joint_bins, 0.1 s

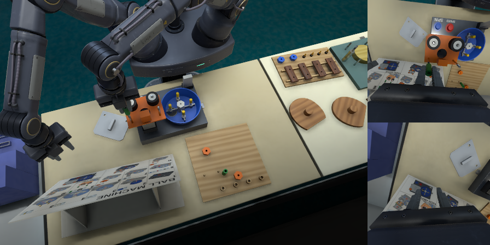R joints 28 29 -5 78 -16 63 -56, 455 -502 183, 0 0 -100, -49 87 0, 41. L joints -58 69 -4 41 -8 87 58, 402 -270 270, 1 0 -100, -2 100 0, 15. Torso joints 510. Base. Camera 781 -185 913, -40 11 -91, 27 96 0

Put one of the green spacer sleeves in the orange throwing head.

128 128 128 128 128 128 128 94 128 128 128 131 128 125 128 1 128 128 128 128
